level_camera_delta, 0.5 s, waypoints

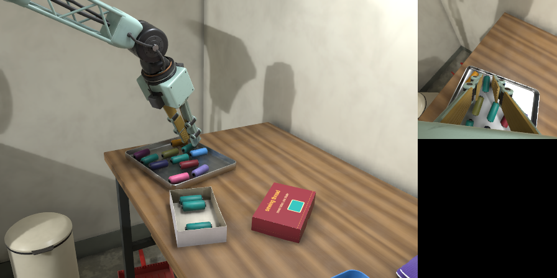R -54 429 1057, 29 88 38, 79 0 -61, 30. Base. Camera 484, 0 38 92, 100 -1 0

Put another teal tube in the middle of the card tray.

R499517500500500500500 B500500500
